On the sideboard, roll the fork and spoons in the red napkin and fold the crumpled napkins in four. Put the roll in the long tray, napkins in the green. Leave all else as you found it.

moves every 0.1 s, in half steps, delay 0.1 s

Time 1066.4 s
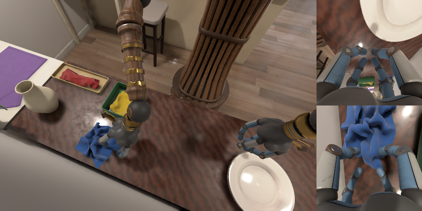C561 R460676297455588484583548529073t500453679i547500679m500546679r453500679e488566403 L599656293469595502536514408024t500522679i522500679m500478679r478500679e709557339

R539504491e523506485
R539502491498500498500
R541502491498498498500m499510502
R541504491498498498500
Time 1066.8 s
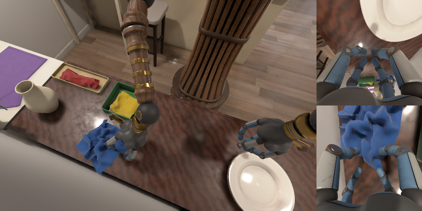C561 R468676294456588482583547529074t500453679i547500679m499547679r453500679e491565401 L599656293469595502536514408024t500522679i522500679m500478679r478500679e709557339

R541504493498500498500
R539504493496500499500
R539504493496498499500
R541504493498498498500m499510502e523508485
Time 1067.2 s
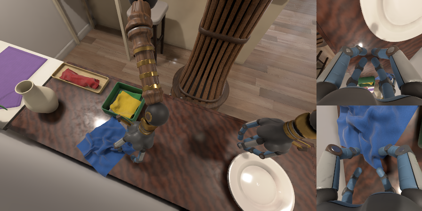C561 R476676292457588480584547528074t500453679i547500679m500547679r453500679e493565399 L599656293469595502536514408024t500522679i522500679m500478679r478500679e709557339

R543504492498498498500e527504482
R541504493498500498500
R539504493498500498500
R542504495497498497500m500510502
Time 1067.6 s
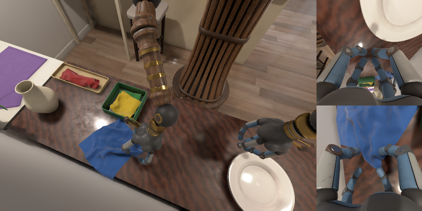C561 R485676290459588479584546528074t500453679i547500679m500547679r453500679e496564397 L599656293469595502536514408024t500522679i522500679m500478679r478500679e709557339

R542504495
R539504493498500498500
R539504493496500499500
R542504495498498498500
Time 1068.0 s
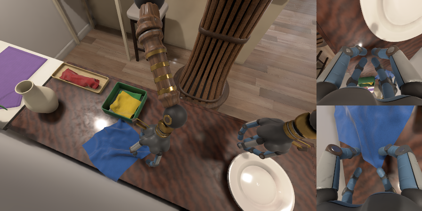C561 R493676288460589477585545528075t500453679i547500679m500548679r453500679e499565395 L599656293469595502536514408024t500522679i522500679m500478679r478500679e709557339

R542504495498498498500
R540504495e526506488
R538504496496500499500m499509503e524508487
R540504495e524512488
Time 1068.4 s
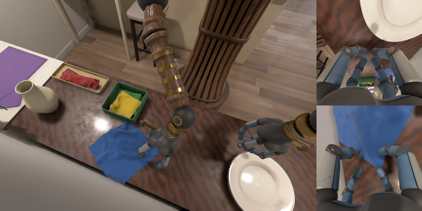C561 R502676286462589475585545528075t500453679i547500679m500548678r453500679e502565393 L599656292469595502536514408024t500522679i522500679m500478679r478500679e709557339

R540504497498498498500e526508486
R542504497498498498500e526512486
R540504495e526512490
R540506497496500501500
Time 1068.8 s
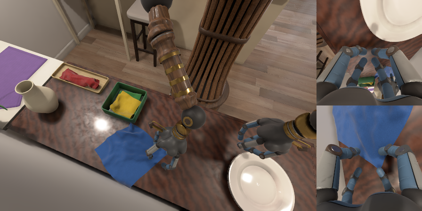C561 R511676284463589473585544528075t500453679i547500679m500547679r453500679e505565392 L599656293469595502536514408024t500522679i522500679m500478679r478500679e709557339

R540504497496500501500m500510502
R540504497498498498500
R538504496498498498500
R536504496
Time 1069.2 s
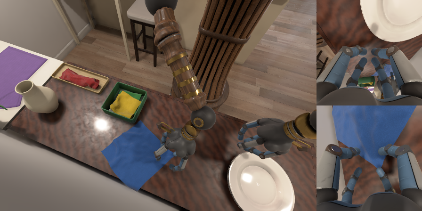C561 R518676283463588471585544528075t500453679i547500679m499547679r453500679e509565390 L599656292469595502536514408024t500522679i522500679m500478679r478500679e709557339

R531504499498500500500
R525504501m501510502
R518504500498500498500
R513504501
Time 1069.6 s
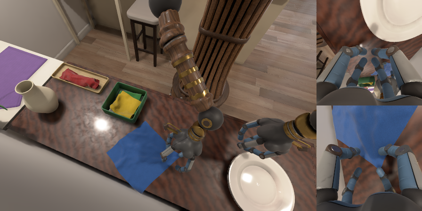C561 R525676281464588470585544527074t500453679i547500679m500547679r453500679e512566388 L599656292469595502536514408024t500522679i522500679m500478679r478500679e709557339

hold
hold
hold
R502500502 L494498499498500500500
R502496502m500511503e510500498 L489500496
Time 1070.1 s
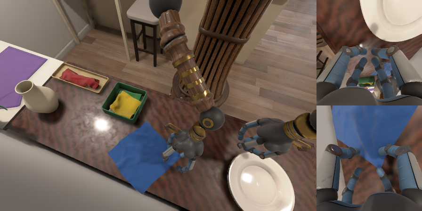C561 R526676281464588469586544527074t500453679i547500679m500547679r453500679e512566388 L599656292469595502536514408024t500522679i522500679m500478679r478500679e709557339

R501490504e511494493 L482502492496500501500
R499484504t500501500i499500500m500502501r501500500 L477502489
R495482507500498500500t500503499i496500499m500493498r504500499 L475502489497500503500
R488484511500498498500t500502500i499500500m500493498r502500500 L475502489495500503500
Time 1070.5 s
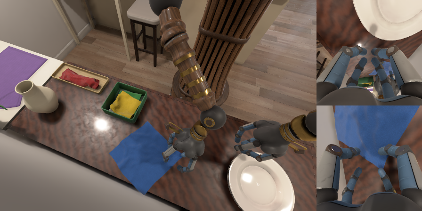C561 R526674281464588469585544527081t500453679i547500678m500554681r453500679e512564388 L595657290468595500535512407024t500522679i522500679m500478679r478500679e705558338

R485488516499498494500t500501500i499500500m500495498r501500500 L477502489
R484492518498498492500t500504499i495500499m500493498r505500499 L475502489496500501500
R481496517499498494500t500503500i497500500m500495500r503500500 L475502489494500501500
R481498517501498494500t500504501i497500501r504500501 L477502489494500501500
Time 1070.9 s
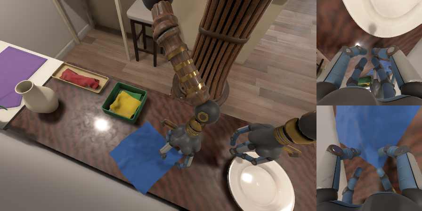C561 R523672284468589468587541528068t500457678i543500678m500544678r457500678e506561391 L589658286467594498535510407024t500522679i522500679m500478679r478500679e701560337

R482498518500496492500t500502501i498500501m500497501r502500501 L477502489
R480496519500498492500t500502499i497500499m500497499r503500499 L475502487497500503500i499500500
R480496519501498494500t500506498i491500497m500491497r509500497 L471504490495500503500
R481496517499496494500t500504500i496500500m500496500r504500500 L467506491494500501500e464506494
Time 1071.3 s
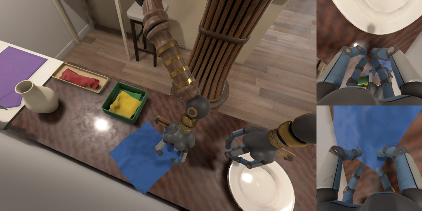C561 R519672287474591468588536530061t500460678i540500678m500540678r460500678e498561395 L584659283465594495535508407024t500522679i522500679m500478679r478500679e697562336

R482496518498496492500e478498513 L460508495494502501500t500499500
R482496518500498492500t500499501i502500501m500502501r499500501e481498515 L452506496494502501500
R481496517501498494500t500504498i495500498m500495498r506500498e479510517 L448508497494502501500
R481498517501498494500t500504500i496500500m500496500r504500500e481508517 L448510497494502501500m500501500r501500500
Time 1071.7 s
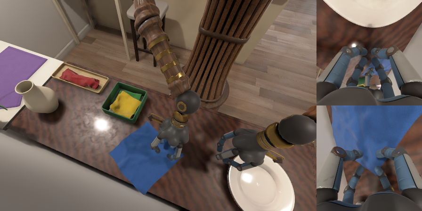C561 R515671291479592467589532532054t500463679i537500678m500537678r464500678e492559399 L574661281464593492533505406023t500521679i521500679m500478679r478500679e689563335

R481496517498498492500i498500501m500497501r503500501e479504517 L450508495494502501500
R483494516499496494500t500502501i499500501m500498501r502500501e480504519 L450506495494502501500
R482498520501496494500t500502501i497500501m500497501 L451510499494502501500
R482498518500498492500t500502499i497500499m500497499r503500499 L450508497494502501500
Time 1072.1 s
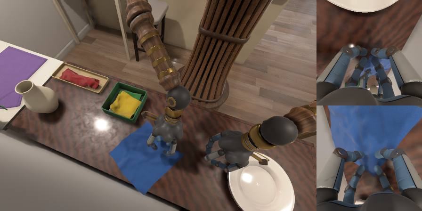C561 R511671294484593466590528534046t500468679i534500678m500533679r468500679e486559404 L563664279463592489531502405023t500521679i521500679m500479679r479500679e678565334

R481498517500498492500t500505498i492500497m500492497r508500497 L452508496494504501500
R481496517499498494500t500504500i496500500m500496500r504500500 L450508497494504501500i499500499m500501499r502500499
R483498516499498494500r502500501 L450508495492502502500t500499500i499500500m500501500r501500500
R482500518501498494500t500502501i499500502m500499502r501500502 L452508496492502502500
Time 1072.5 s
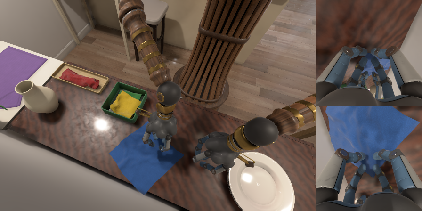C561 R507671297490593465591523535036t500472678i528500678m500528678r473500678e480559410 L551666278463592487529498404022t500521679i521500679m500480678r480500679e668568334

R480504519499498496500t500499500i500500501m499500500r499500500 L452508496494502501500e443516509
R479506517499498496500t500504499i495500498m500494498r505500498 L452508496495502503500e438516508
R479506517499498496500t500502500i498500500m500498500r502500500 L452508498495502503500
R477506517t500501500i498500499m500499500r501500500e490508512 L457508499494502501500
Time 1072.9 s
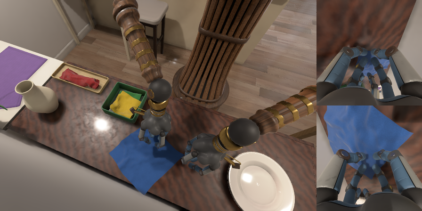C561 R502672301494593465591520537031t500475678i526500678m500525678r475500678e476561415 L540668276461591484527495404021t500520679i520500679m500480679r480500679e656571336

R480506519499500496500t500503499i494500498m500495498r505500498e490506512 L462508502496502501500
R479504517497498497500t500504501i496500501m500497501r503500501e487512517 L464510504496502501500
R479506517497498497500t500503501m500497501 L464510506496502501500
R479508517t500499500i501500500m500500501r499500500 L465508508496502501500
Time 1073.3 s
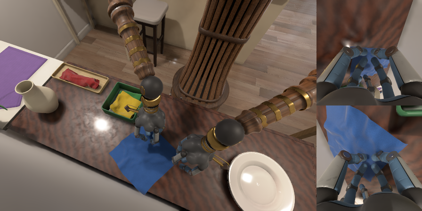C561 R497674304496593463591518538024t500478679i522500678m500522678r478500678e472561419 L531671277460590483525492404021t500520679i520500679m500480679r480500679e647574338

R479506517500498498500t500505498i493500497m500493497r507500497 L466508505496502501500
R483506516499498496500t500502499i498500499m500498499r502500499 L466510505496502501500
R488510511t500504499i495500499m500495498r505500499 L469510507494502501500
R495514505t500505498i493500497m500493497r507500497 L469510507
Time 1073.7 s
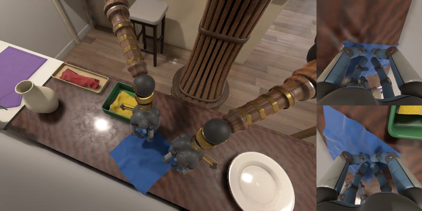C561 R492676308499593463591516538018t500481678i519500677m500518677r482500677e468564424 L522674277460590481523490403021t500520679i520500679m500480679r480500679e638577341

R501514504t500506497i491500495m500492495r509500495 L479514505498502500500
R502512502m500493497r507500497 L493516504
R502508502t500495503i507500504m500507504r493500504 L500516502498500502500
R502504502r492500505 L502512502
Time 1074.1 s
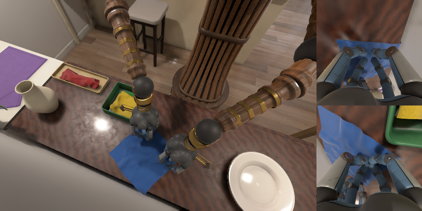C561 R492680308499593463591516538007t500486675i512500674m500512674r488500674e469566425 L518677278460589481522489403021t500520679i520500679m500480679r480500679e631580345

L503506503
R502500502 L503502503
Ri503500502
Ri504500502
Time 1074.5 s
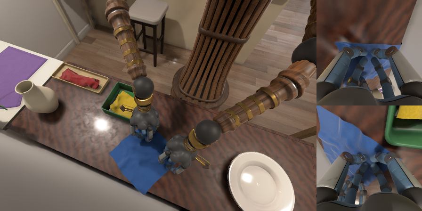C561 R492680308499593463591516538019t500480679i517500677m500519678r481500679e469567425 L518679278459589480522489403021t500520679i519500679m500480679r480500679e631582345

Ri505500503
hold
Ri506500503
Ri507500503
L505498503i502500501
Ri508500504 Le489500505
Re507502492
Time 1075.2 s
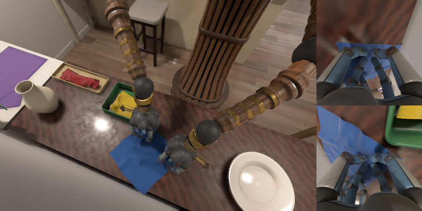C561 R492680308499593463591516538020t500480679i517500677m500520678r481500679e469567425 L518679278459589480522489403021t500520679i519500678m500480679r480500679e631582345

Ri509500504
hold
Ri509500504 Li503500502
Ri510500505 L505498503
R504502501 L509498502i504499502
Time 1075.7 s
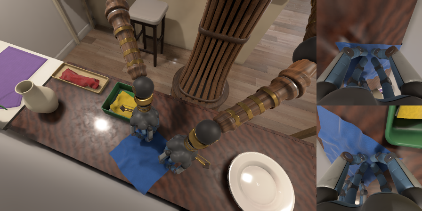C561 R492680308499593463591516538020t500480679i518500678m500520678r481500679e469566424 L518679278459589480522489403021t500520679i519500678m500480679r480500679e631581345

R509502502 L513498503
R513502501i510501505 L517498502
R518502500i510502505 L523498503500498500500
R522504499 L528498504i505500502
